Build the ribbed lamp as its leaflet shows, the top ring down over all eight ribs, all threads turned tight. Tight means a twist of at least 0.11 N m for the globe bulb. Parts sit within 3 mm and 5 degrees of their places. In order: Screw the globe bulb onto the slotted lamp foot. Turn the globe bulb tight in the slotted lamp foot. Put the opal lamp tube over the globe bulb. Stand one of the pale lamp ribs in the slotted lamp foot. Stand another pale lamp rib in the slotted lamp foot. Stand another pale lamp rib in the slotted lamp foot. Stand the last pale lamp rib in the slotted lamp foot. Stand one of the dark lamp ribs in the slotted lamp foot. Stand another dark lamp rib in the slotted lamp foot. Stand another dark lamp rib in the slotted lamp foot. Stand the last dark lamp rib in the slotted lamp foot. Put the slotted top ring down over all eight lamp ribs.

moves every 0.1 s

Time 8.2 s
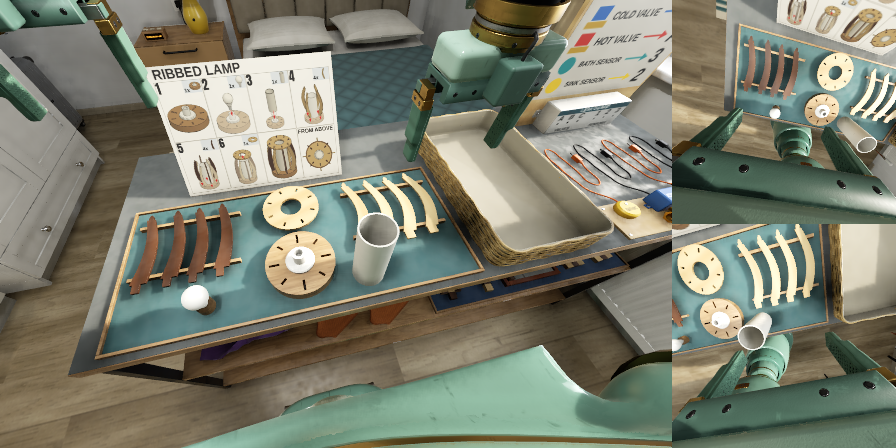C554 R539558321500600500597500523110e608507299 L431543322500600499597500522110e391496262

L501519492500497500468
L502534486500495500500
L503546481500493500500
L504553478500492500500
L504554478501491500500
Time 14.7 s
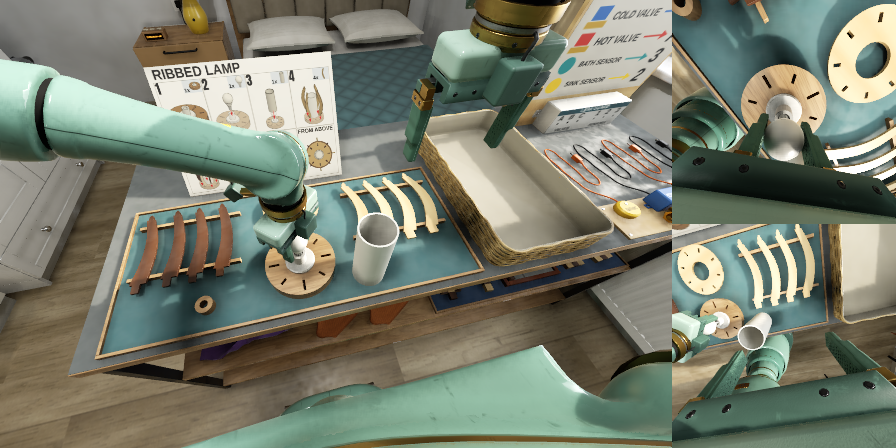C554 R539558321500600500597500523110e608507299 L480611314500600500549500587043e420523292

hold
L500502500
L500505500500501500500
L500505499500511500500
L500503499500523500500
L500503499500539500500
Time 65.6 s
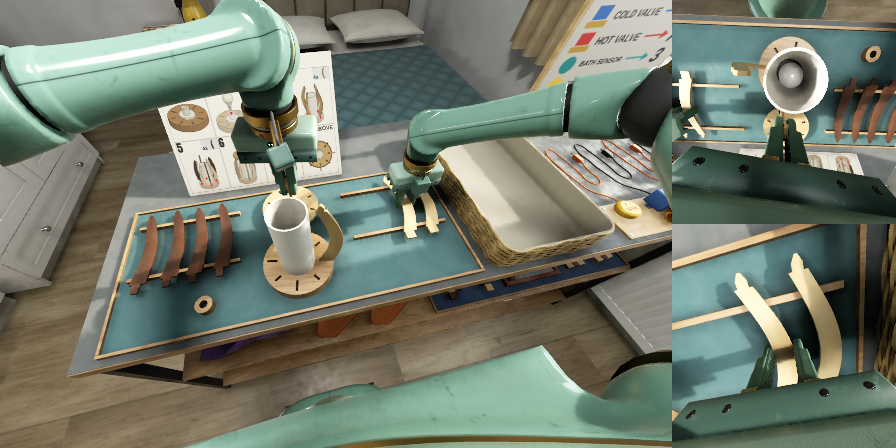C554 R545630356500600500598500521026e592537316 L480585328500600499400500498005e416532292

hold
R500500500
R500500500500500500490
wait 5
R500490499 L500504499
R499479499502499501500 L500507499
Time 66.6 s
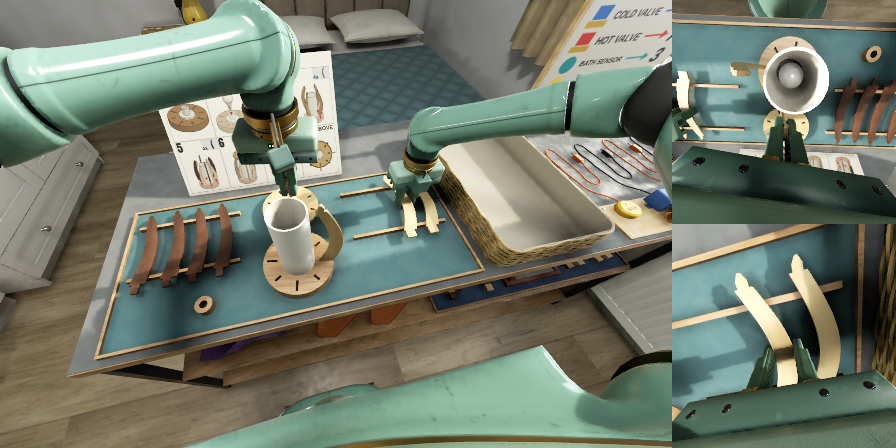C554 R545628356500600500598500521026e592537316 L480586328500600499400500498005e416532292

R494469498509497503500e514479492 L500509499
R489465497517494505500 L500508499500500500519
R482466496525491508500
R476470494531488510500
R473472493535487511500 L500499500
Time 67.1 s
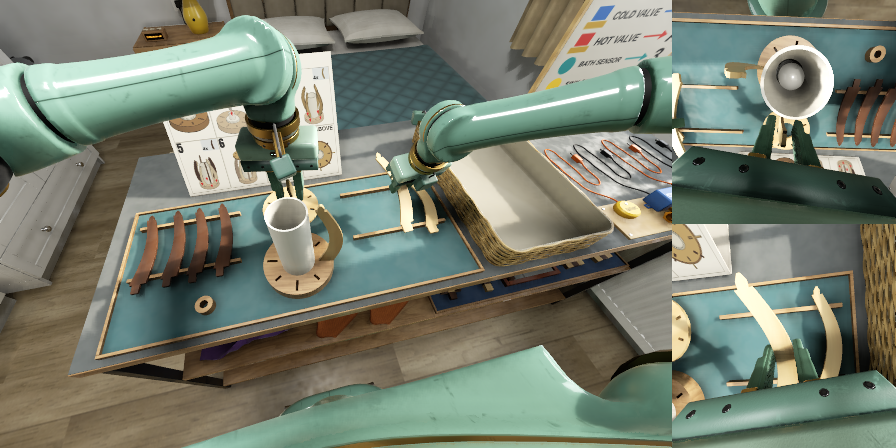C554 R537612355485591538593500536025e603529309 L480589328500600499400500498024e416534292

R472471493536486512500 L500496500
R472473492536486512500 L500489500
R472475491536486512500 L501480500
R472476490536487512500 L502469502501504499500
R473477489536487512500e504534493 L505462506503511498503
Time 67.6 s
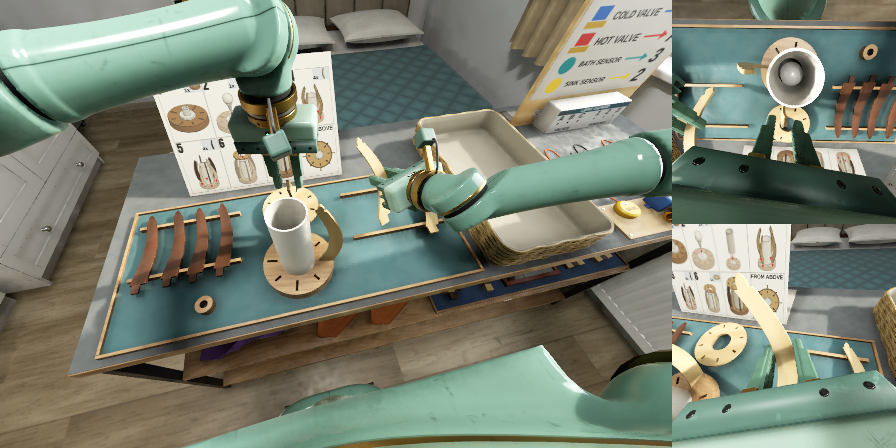C554 R522598351456547577583489554025e612542303 L480579329501600500400501502025e417529292

R474479488536487512500e499533496 L511467516507527496500
R476482487534487511500e495530499 L518477526510542494500
R482487489526490509500e494522501 L520484530512548494500
R488491492517493506500 L518486529514546495500
R494495496509497503500 L514489521512535496500
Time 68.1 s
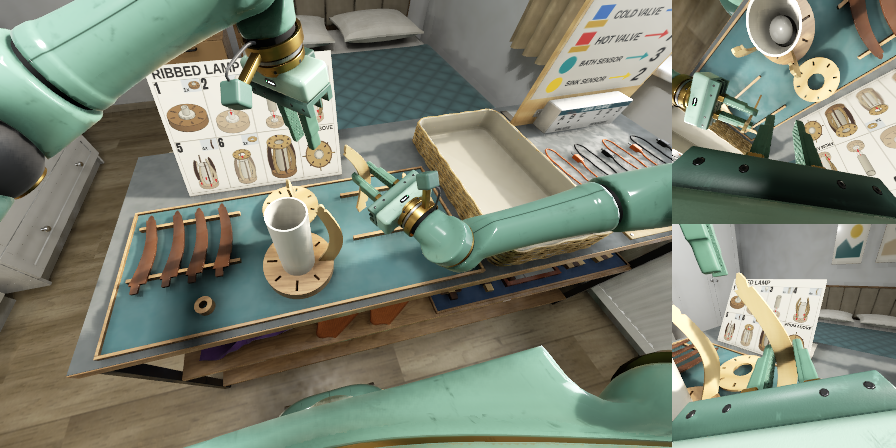C554 R513590346439504579577476560025e610554302 L488568340514598512422504563027e423534294

R497498498504499501500 L509493513508522497500
L505497507505512499500
L502498504503506499500
hold
hold
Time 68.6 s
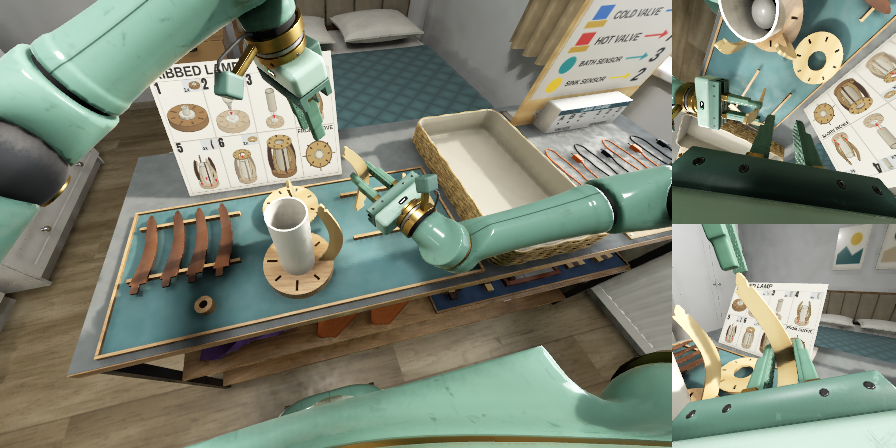C554 R512590346439500579576474559025e610555302 L491566345521597516439500579027e425538295

hold
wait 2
L508500494
L517500488499500501500
L527501481
L531503480499500500500
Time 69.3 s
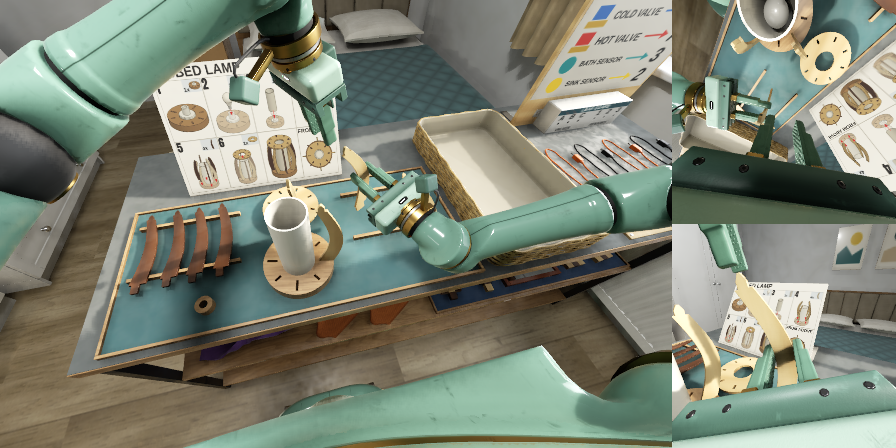C554 R512590346439500579576474559025e610555302 L495566342520597515439500579027e428537295

L527514488499500500500
L518524499
L511526505
L507520505
R500499499501500500500 L504511503
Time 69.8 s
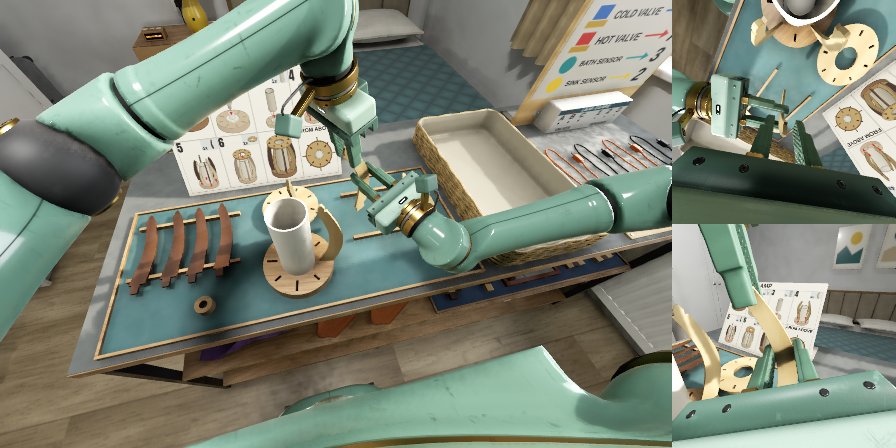C554 R512590346439500579576474559025e610555302 L506576339519597514439501579027e435542296

L502505500500500500473
L500501500
hold
hold
hold
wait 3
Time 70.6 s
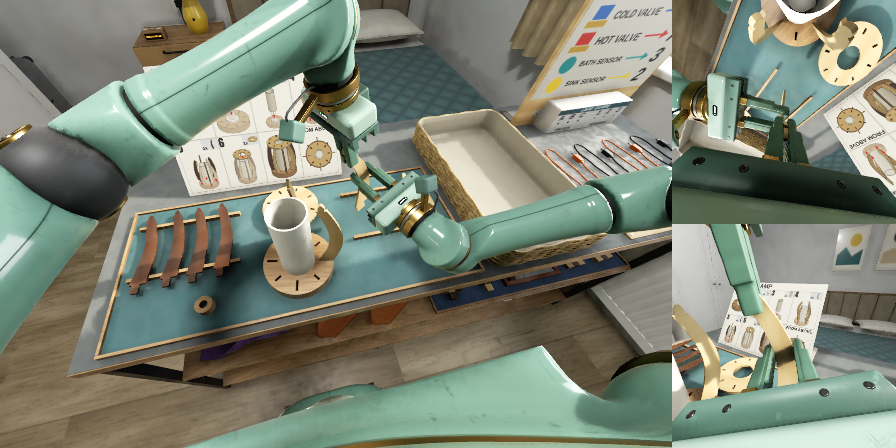C554 R512590346439500579576474559025e609555302 L507578339520597514439501579005e436544296

R500499499500500500520
hold
hold
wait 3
R501500499
R506500493
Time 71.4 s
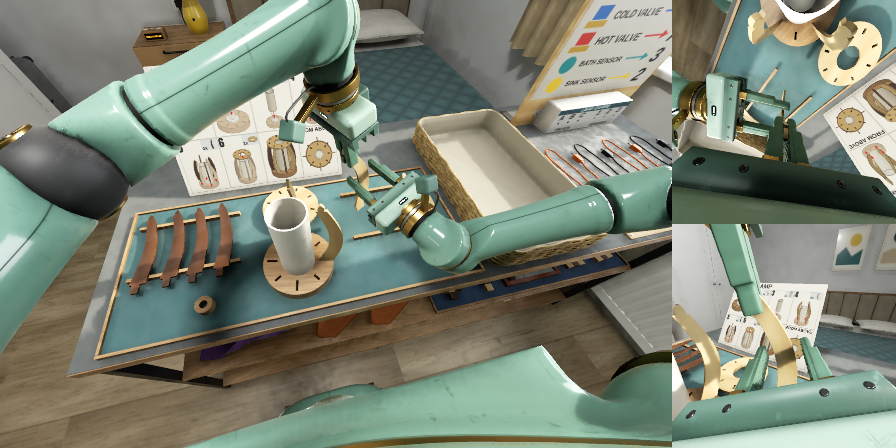C554 R513590346439500579576474559045e610555302 L507578339519597514438501579005e436544296

R513500489497501499500
R526504497487504496500
R538507510477508492500 L501499498500499500500
R544510518470511490500e524464480 L503500494499491499500
R544513520467513489500 L507500487496480498500
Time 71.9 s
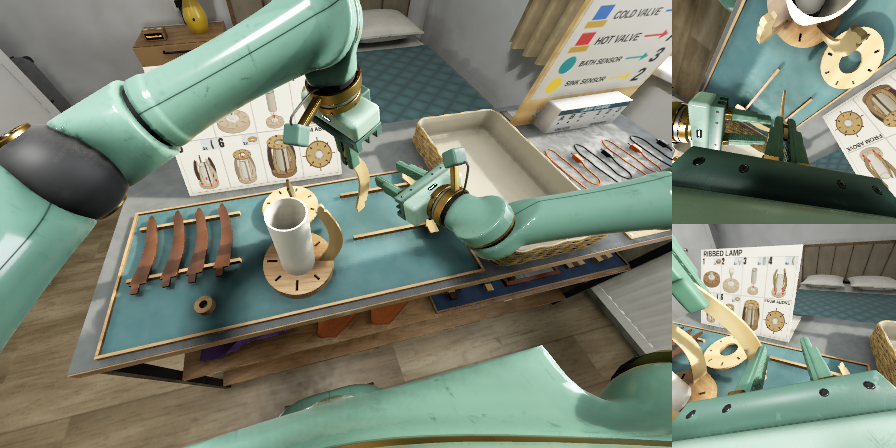C554 R527593347448528581580483557045e620546294 L507578338519597514435502576005e435543296

R540516519466513489500 L511499478492466497500
R536520517466512489500 L515499470489454496500
R532523515465513489500 L515498465488447495500
R529526513465513488500e482480521 L512499463489445495500
R527526512465513488500e477484525 L508499461489443496500
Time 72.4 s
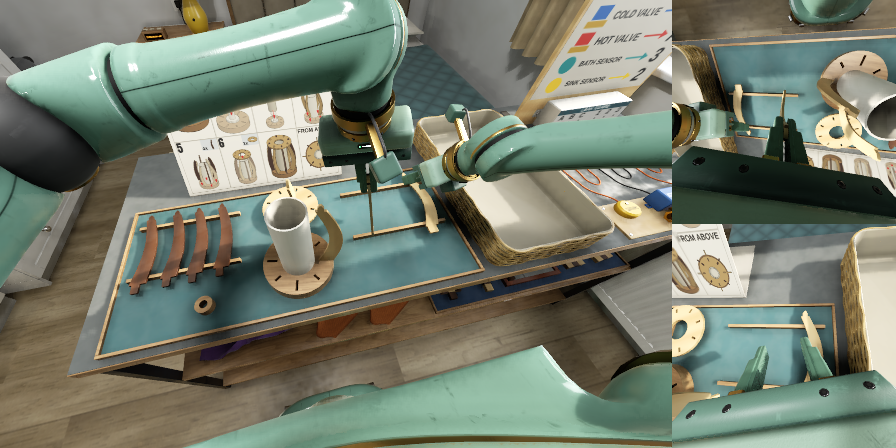C554 R545604356474579556590499544045e619533295 L514578324515598512401515504005e436533296

R527525510466512488500e473490527 L505499460488443496500
R526523509467512489500e469495529 L500498460489443496500
R523522507469511489500 L495499460490443497500
R516516506475509492500 L490499461491443498500
R511510503483506494500 L487498462491443498500
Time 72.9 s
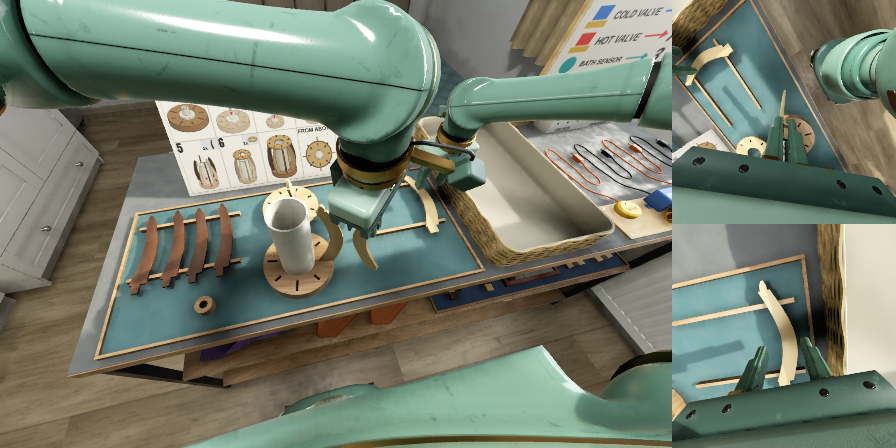C554 R558616360498600505597501524045e605531308 L512578301510599508456512411005e435515293

R506504500492503497500 L483498464491443498500
L479498465492442499500
L474498469493442500500
L471498472494442500500
R500500500 L468498477494443500500
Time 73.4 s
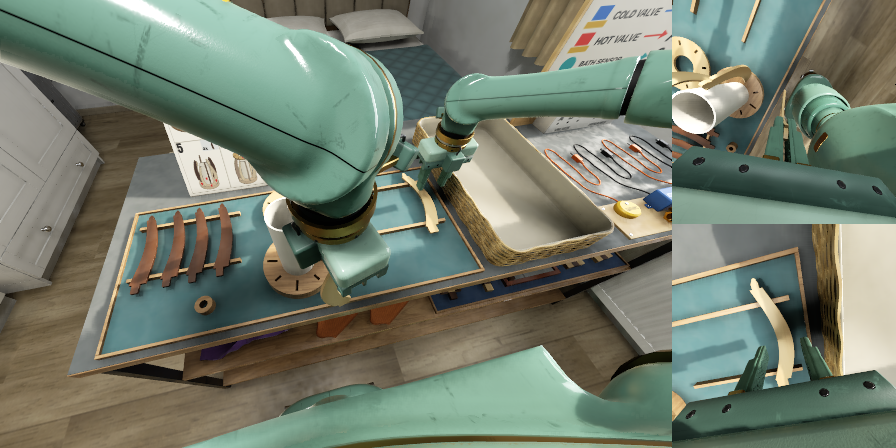C554 R559617360500600500597500523045e602531311 L499577286504600504556501417005e431496284

L466498483495443500500
L463498491496443501500
L463499499496445502500
L470500510497455501500
L479502519498469501500
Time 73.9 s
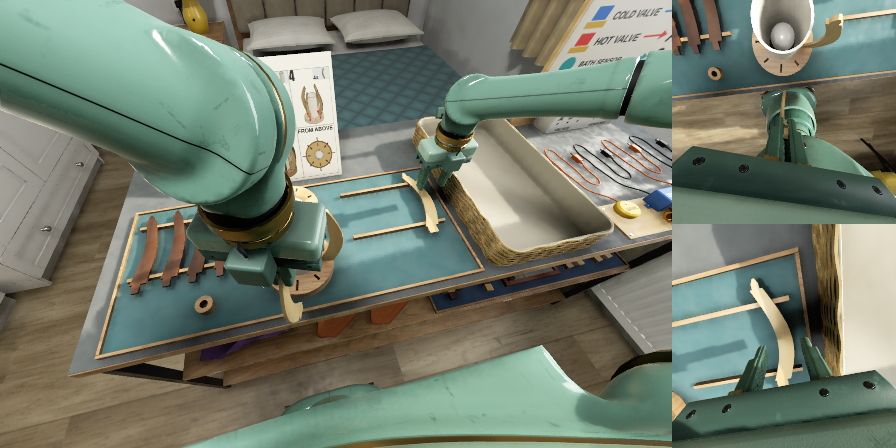C554 R559617360500600500597500523045e602532311 L482577285501600500600499493005e423483272

L489504524499484501500
L496505525500494501500
L499504523
L499503518
L500502511
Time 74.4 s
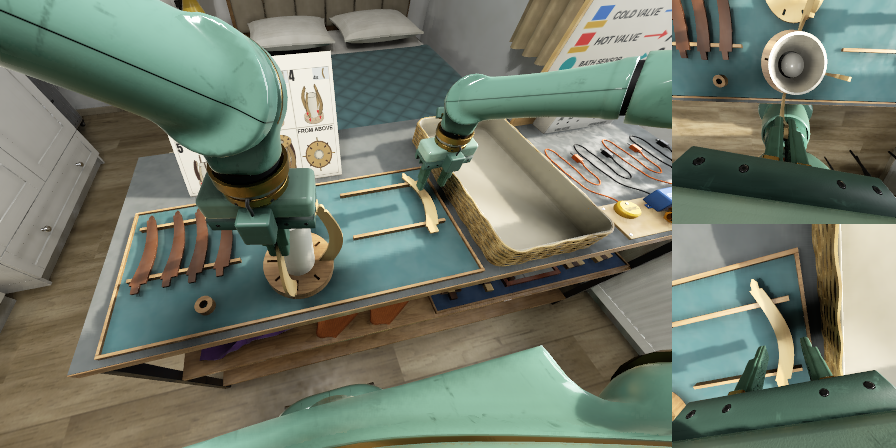C554 R559617360500600500597500523045e602531311 L480579297500600499600500502005e422486275

L500501506
hold
hold
hold
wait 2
R500506499499501500495 L500501501
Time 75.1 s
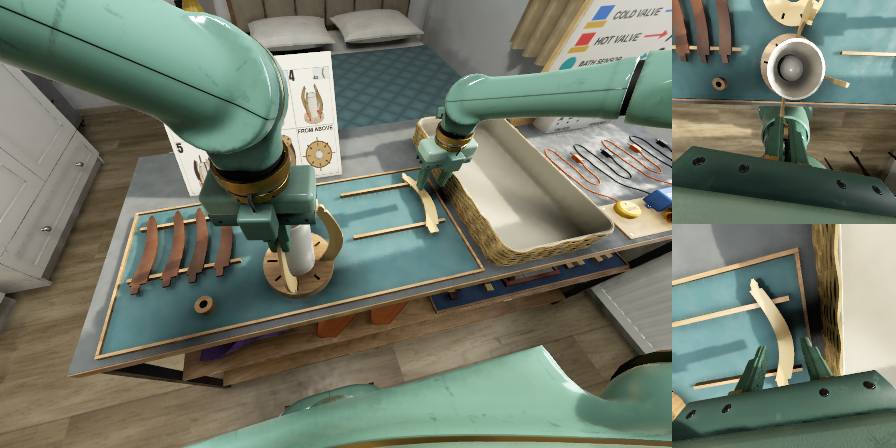C554 R559617360500600500597500523045e602531311 L480580298500600500600500502005e422487275

R500514499 L500502503
R500522499 L500503504500499499500
R501525499 L500503504
R500521499501500500500 L500505502
R500516500 L500507500
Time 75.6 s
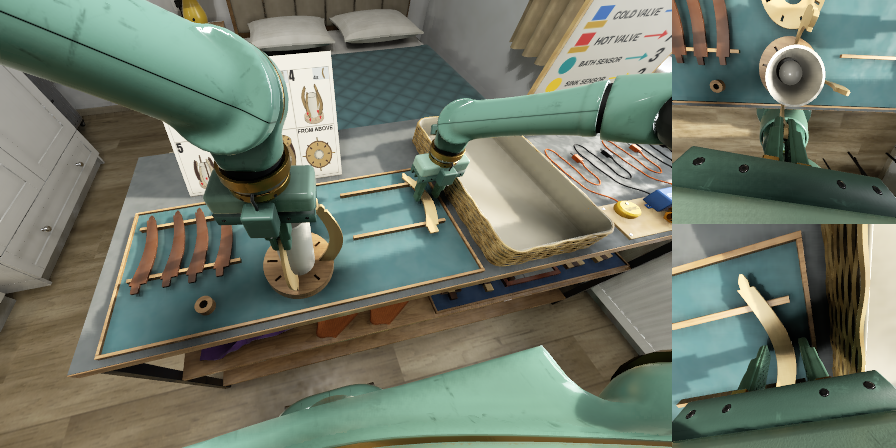C554 R559628360500600500598500522040e600537312 L480582299500600500600500503005e422488277

R500509500 L500508500
R500504500 L500507500
L500505499
hold
hold
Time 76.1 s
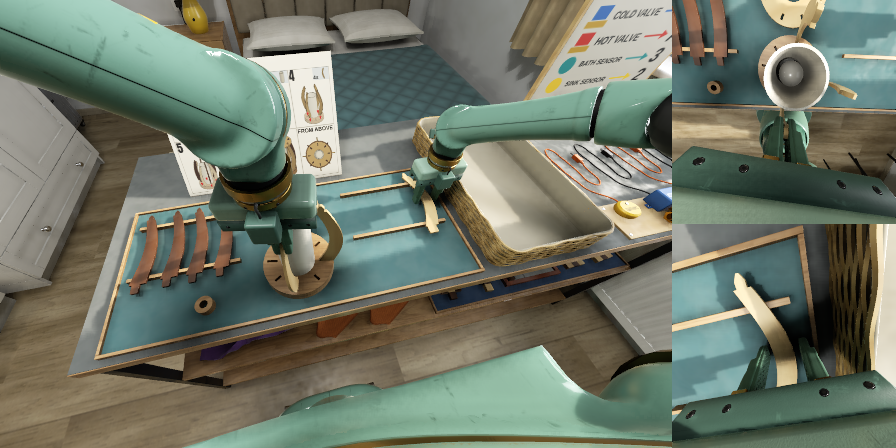C554 R559630360500600500598500522040e600538312 L480585299500600500600500503005e423490278

R500499499500500500478
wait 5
R500499500500500500490
hold
hold
hold
R500490499 L500503499
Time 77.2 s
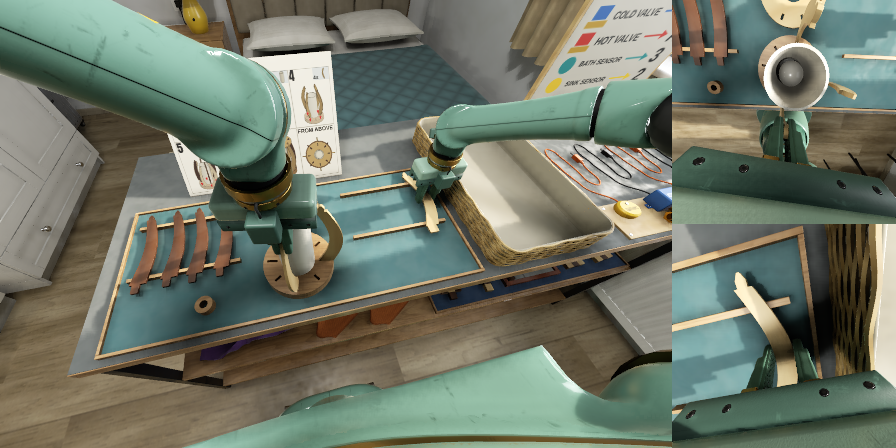C554 R559630360500600500598500522026e599538312 L480585299500600500600500503005e423490278

R498480499502500500500 L500507499
R492469498508497502500 L500509499
R484465496516494505500e521481485 L500508500500500500519
R474466493525491508500
R466470491532488510500 L500500499
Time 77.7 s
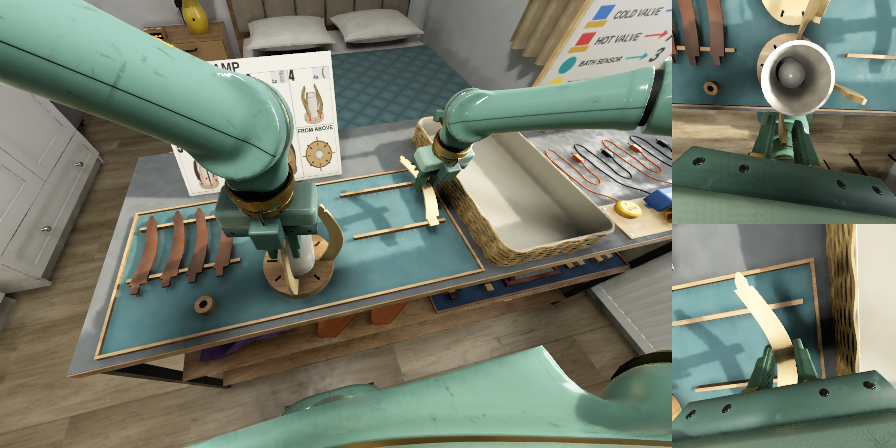C554 R553616359493597521596500529025e608531306 L480588299500600500600500503024e424492280

R461471491535487512500 L500498499
R460472490535486512500 L500497499
R460474489536486512500 L500488500
R460474488537486513500 L500477500500502500500
R461476486536486513500 L500466500501509500500
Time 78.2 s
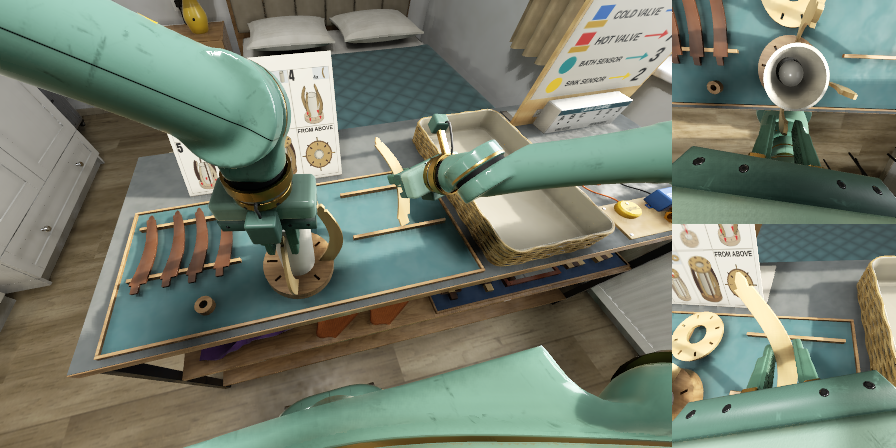C554 R533602354465563569587493550025e617540299 L480583299500600500600500502024e423489277

R461478485536486512500e497533499 L500460500502519500500
R462479485536487512500e490533504 L501464501502536499500
R464480484534488512500e487532506 L501473504503550499500
R473486487526490509500 L502484511504557499500
R483491490517493505500 L504491518504558500503e489526515
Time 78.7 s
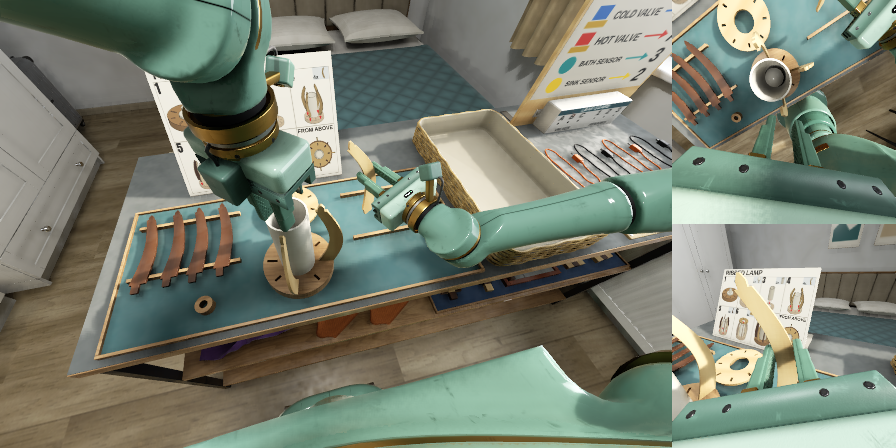C554 R516591347442512581578479559025e612555300 L481568301503600503585499448024e413492276

R492496495510497503500 L505497523505559501500
R496499498 L506499525506558501500
L506500526507558501500
L506500526507557501500
L506500526508558502500
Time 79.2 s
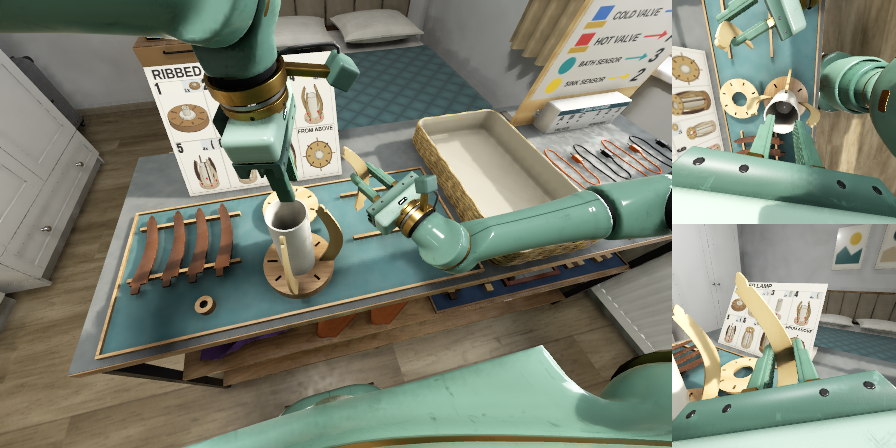C554 R512590346439500579576474559025e611558301 L484567313508599506497507400027e412509285

R500499499501499500500 L506500526509557502500
L506499526509557502500
R500500500500500500500 L506499525510557503500
L506500526511558504500
L506500526512557504500
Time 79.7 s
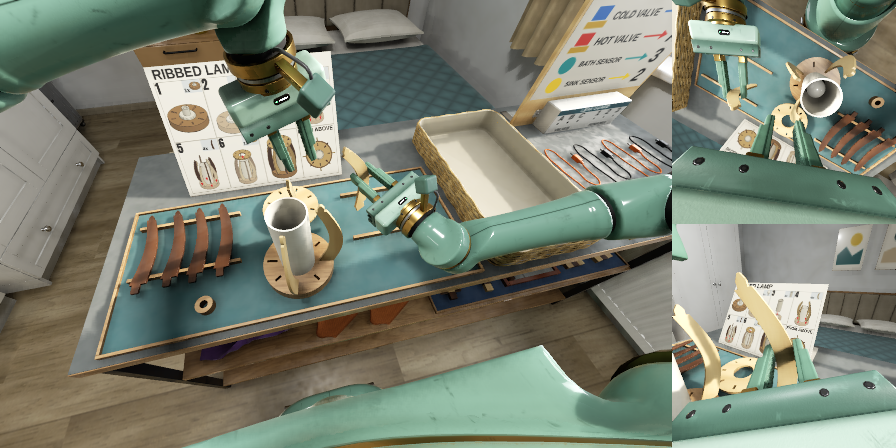C554 R512590346438500579576474559025e611558301 L487567328514599510408516463027e415526291

L506500526512556504500
L506499526513557505500
L506499525513556506500
L506499523513552505500
L505500518510539504500
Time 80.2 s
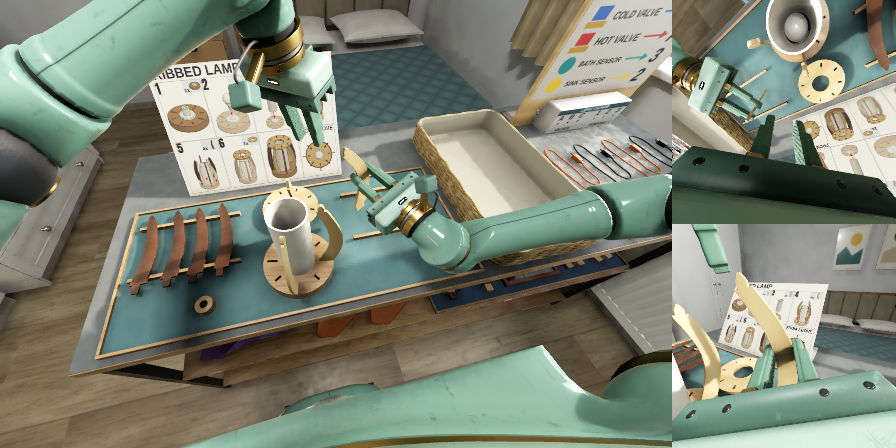C554 R512590346439500579576474559025e610558301 L490567341519597514420507560027e424539295

L503499512507526503500
L503499506504515502500
L501499502502507500500
L501499500501502500500
hold
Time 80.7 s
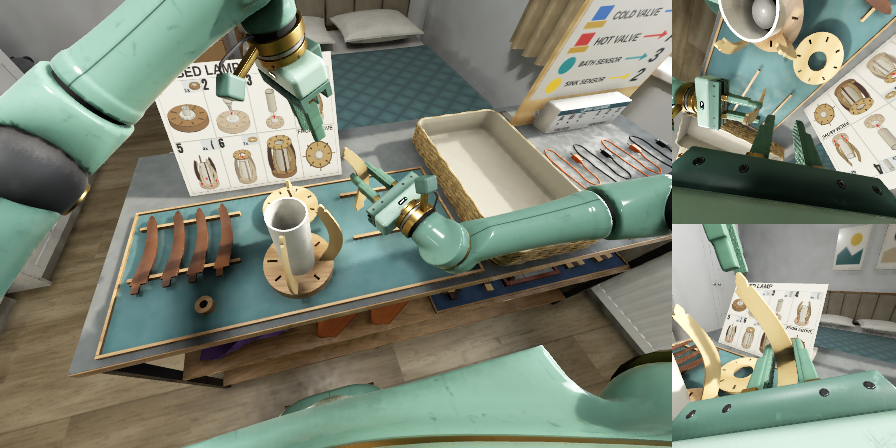C554 R512590346438500579576474559025e611558301 L491567345520597515439500579027e427541295

hold
hold
hold
L507499494
L516499488
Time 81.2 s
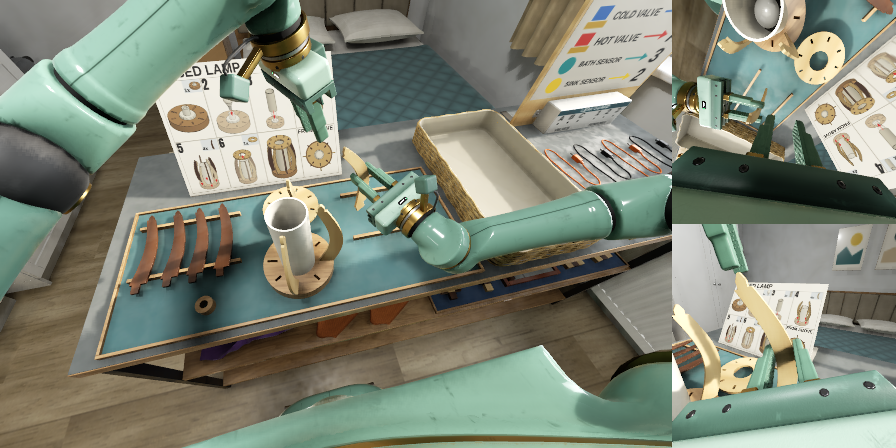C554 R512590346439500579576474559025e611558301 L493567343520597515439500579027e428541295

L526500481499500500500
L530503479
L525513488
L517524500
L511526505
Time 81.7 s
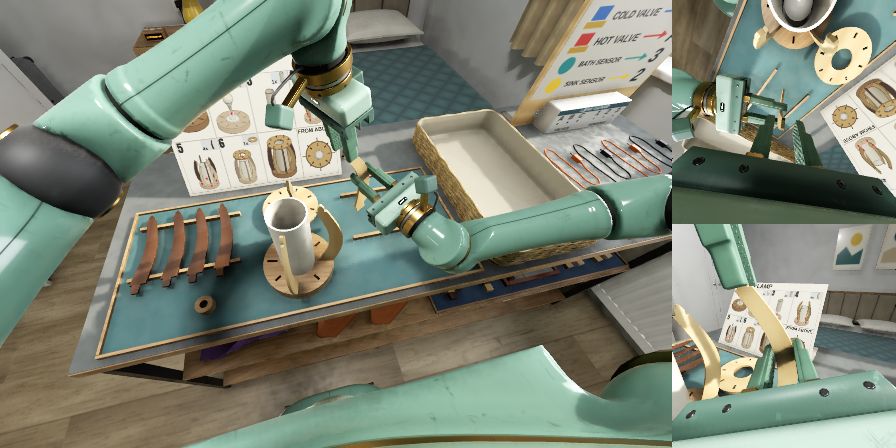C554 R512590346439500579576474559025e611558301 L505574338520597514438501579027e434543296

L507520505
L504511502
L502505501500501500473
hold
hold
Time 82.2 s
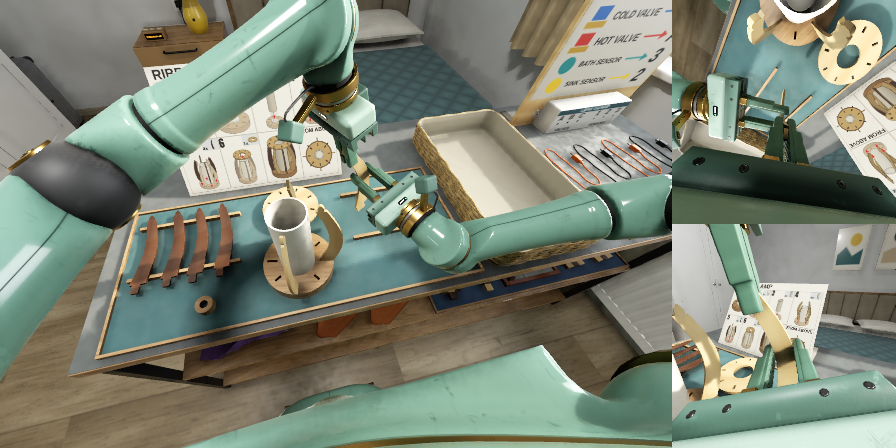C554 R512590346438500579576474559025e610558301 L507578339520597514439501579005e437547296

hold
hold
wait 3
R500499499500500500520
hold
hold
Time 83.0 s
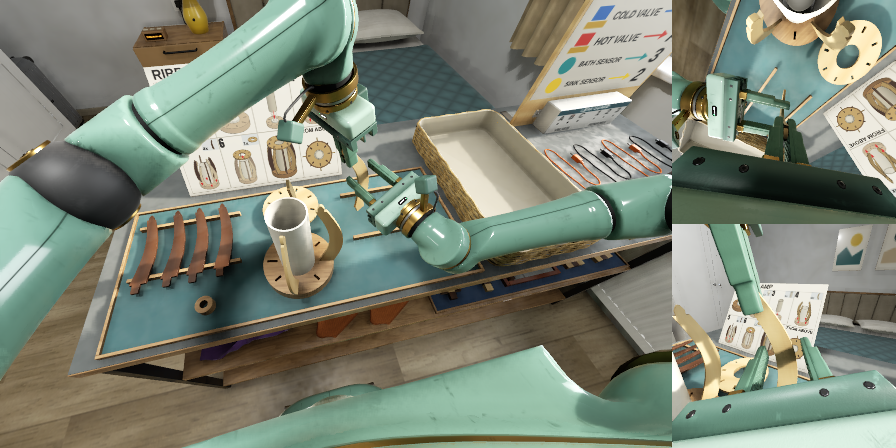C554 R512590346438500579576474559045e611558301 L506578340520597514439501579005e437547296

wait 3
R501500499
R507500493
R515501489497501499500
R529504498486505495500
R541508512474510491500 L499500500500498500500
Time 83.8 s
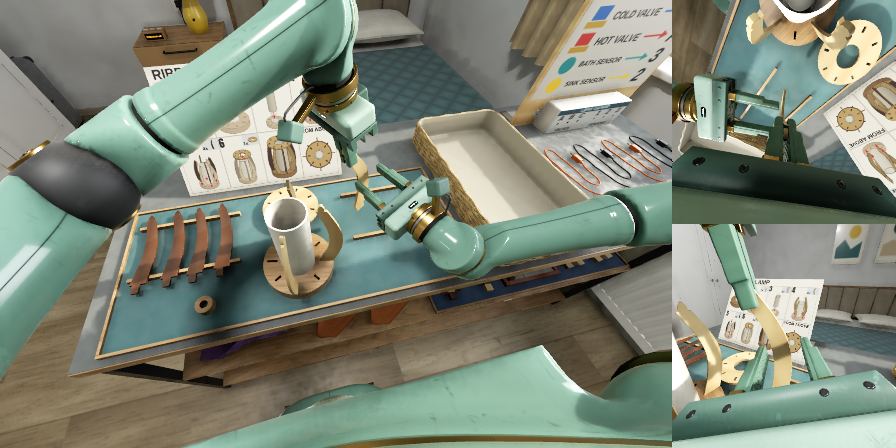C554 R517591343439504580577475559045e616555296 L506578340520597514439501579005e437547296

R543509519468512489500e522463484 L493499504498492499500
R537509519467512489480e511464493 L485499508496485499500
R527508517467512490500 L473499513494475498500
R517507513468512490500 L464499516492466498500
R509507510467512489500 L456498514491459498500
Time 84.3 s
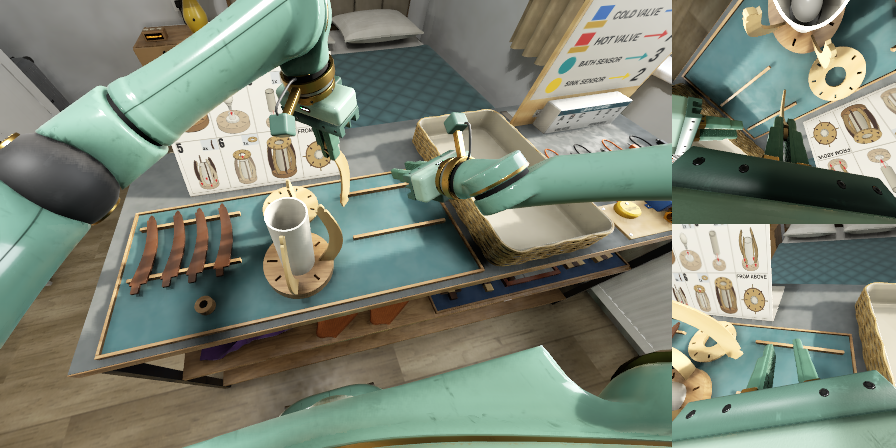C554 R536596353464561570586494550025e621538294 L496578345518598513416508553005e431544296

R503506508465512488500 L450498510490455499500
R499504506464513488500 L447498502490453499500
R497503505464513487500e454468535 L446498495490451499500
R496496500466508486500e453471530 L448498486491451499500
R494487493468499486500e453475525 L450498479492451500500
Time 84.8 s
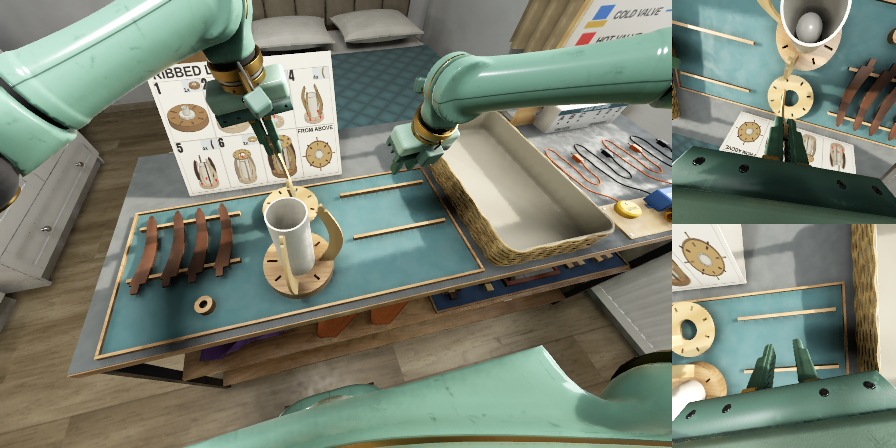C554 R536598355491597524594501533025e602523309 L470577345511599508406513469005e412537291

R492475481476485488500 L456498470492452501500
R491466472487472492500 L461498462492451501500
R492461467496463496500 L470498455493450502500
R493461466499461498500 L481498450494450502500
R493461467500460498500 L497500452495455502500
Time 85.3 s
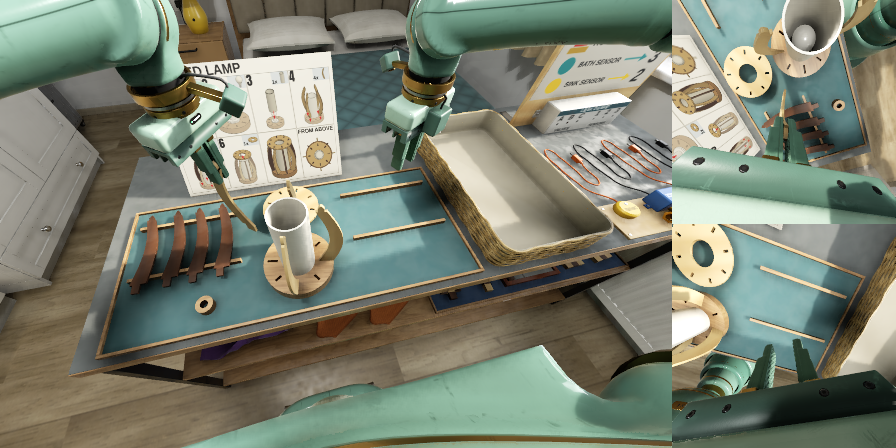C554 R532581342499600500568501573025e596515311 L451577326503600504465504406005e393526279

R493462468500461498500 L513502460495463502500
R494467472500466498500 L522504474496475502500
R496475478500474499500 L526504487498488501500
R497485487500484499500 L524505496
R498493495500493499500 L520504500
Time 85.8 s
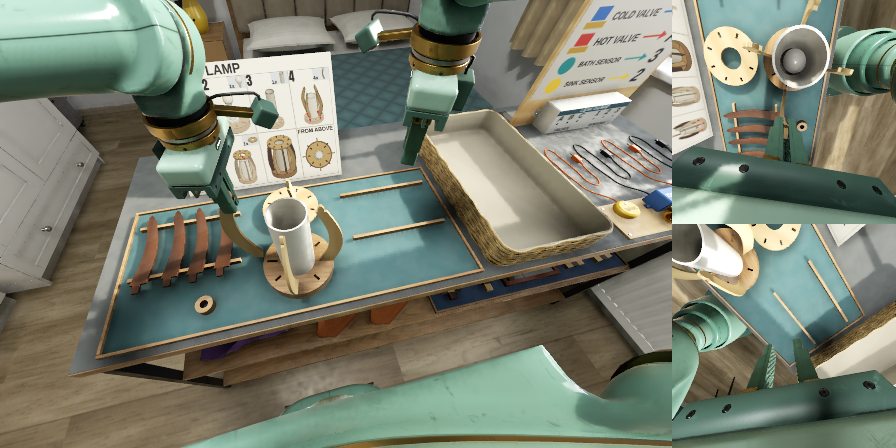C554 R529567330500600501523500597025e598509308 L460579314500600500503500400005e397519280

L513503500
L507501500
hold
hold
hold
L501500499
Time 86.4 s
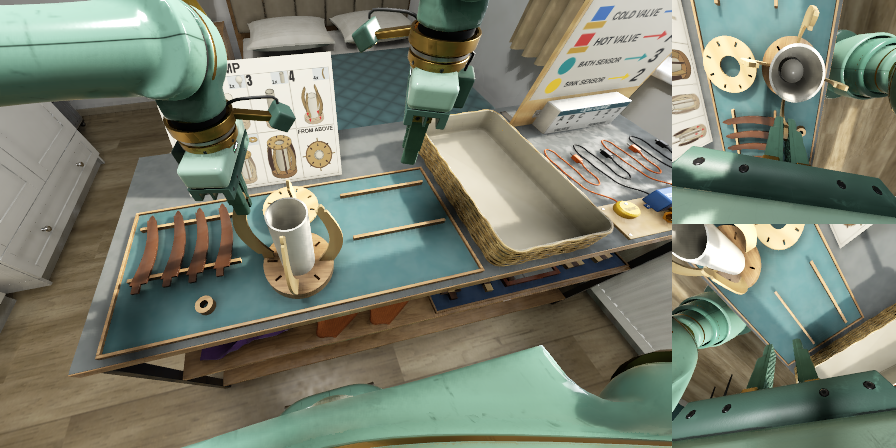C554 R529566330500600500521500598025e597509308 L464580314500600500503500400005e399519282

hold
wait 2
L501501499
L502503499
L502504498
L502504498
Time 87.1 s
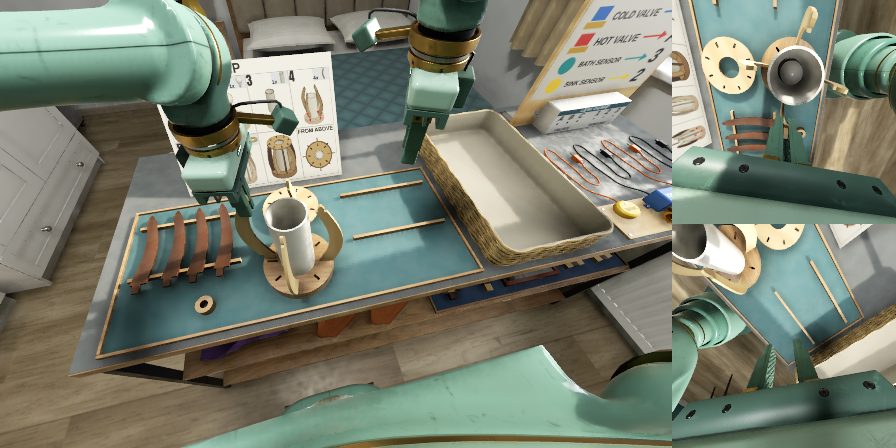C554 R529566330500600500521500598025e597509308 L465581314500600500503500400005e400520282

L501505498
L501507499
L500508500
L500507500
L500504499
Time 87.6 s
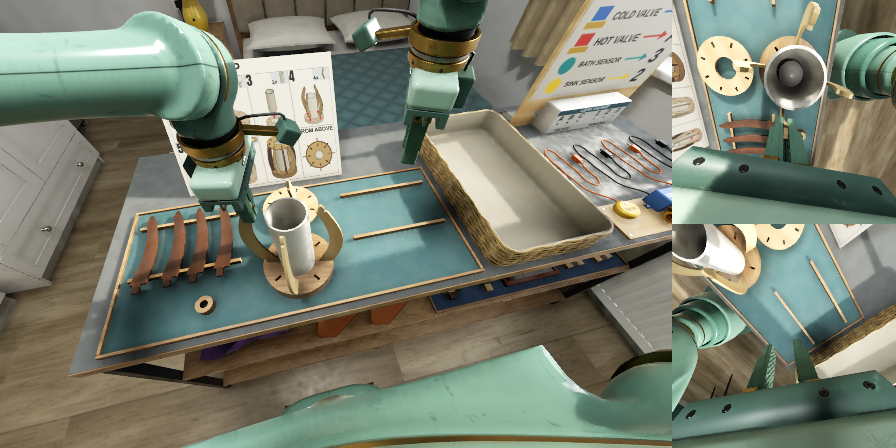C554 R529566330500600500521500598025e597509308 L465584314500600500503500400005e400522283

L500501499
hold
hold
L500503500
L500507500
L500509499
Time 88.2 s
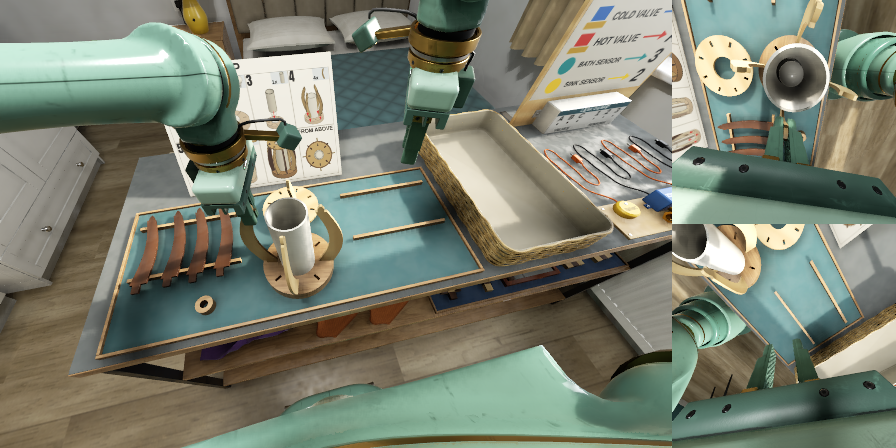C554 R529566330500600500521500598025e597509308 L465586314500600500503500400005e400523283

L500508499500500500519
hold
hold
L500498500
L500496500
